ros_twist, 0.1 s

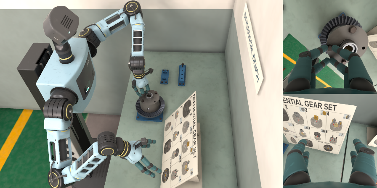R 469 -341 260, 69 19 -70, 27 -96 0, 112, tips 18 -66 131, 19 65 131, -19 65 132, -19 -66 131. L 349 109 136, 1 1 -100, 75 -66 0, 8, tips 18 12 131, 19 -12 131, -19 -6 128, -19 6 128. Base. Camera 576 -836 1223, -16 64 -75, 99 14 -8

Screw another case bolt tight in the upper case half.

right_twist: {linear: {x: 0.000, y: 0.000, z: 0.000}, angular: {x: 0.00, y: 0.00, z: 0.00}}
right_gripper: {position: 0.111}
right_thumb: {thumb_x: 0.000, thumb_y: 0.000, thumb_z: 0.000}
right_index: {index_x: 0.000, index_y: 0.000, index_z: 0.000}
right_middle: {middle_x: 0.000, middle_y: 0.000, middle_z: 0.000}
right_ring: {ring_x: 0.000, ring_y: 0.000, ring_z: 0.000}
left_twist: {linear: {x: -0.015, y: 0.039, z: -0.003}, angular: {x: 0.00, y: 0.00, z: -2.06}}
left_gripper: {position: 0.000}
left_thumb: {thumb_x: 0.000, thumb_y: 0.000, thumb_z: 0.000}
left_index: {index_x: 0.000, index_y: 0.000, index_z: 0.000}
left_middle: {middle_x: 0.000, middle_y: 0.000, middle_z: 0.000}
left_ring: {ring_x: 0.000, ring_y: 0.000, ring_z: 0.000}
cmd_vel: {linear: {x: 0.000, y: 0.000}, angular: {z: 0.00}}
